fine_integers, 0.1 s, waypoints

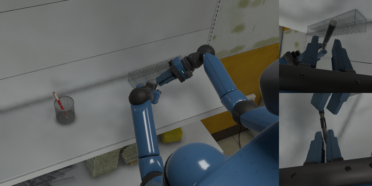R 732 -92 145, 20 77 -61, 33 53 78, 11. L 694 -37 141, 56 -57 -60, 75 66 6, 29. Camera -200 524 1205, 61 -34 -72, -43 -90 6
73248,-9219,14538,6069,27181,13795,1058,69425,-3666,14057,9495,20379,-3971,2905

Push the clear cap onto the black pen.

73263,-9191,14530,6299,27189,13678,33,69348,-1810,15550,10536,20191,-3291,6905
